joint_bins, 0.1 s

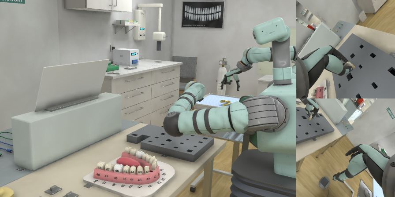R joints 76 136 -55 137 125 -59 39, 350 -370 245, -1 -1 -100, 99 11 -1, 48, tips 13 -2 104, 13 80 105, 5 37 62. L joints 79 19 -56 97 79 -126 120, 508 -58 103, 0 -1 -100, -100 3 0, 4, tips 13 -27 104, 13 -51 105, 6 -37 57. Torso joints 218. Base. Camera -104 1231 556, 50 -84 -23, -86 -52 2

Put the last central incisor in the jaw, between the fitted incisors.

128 128 128 128 128 128 128 152 128 128 128 128 128 128 128 128 128 127 141 131 143 140 122 133 0 128 128 128 128 128 128 128 128 128 128 128 128 128
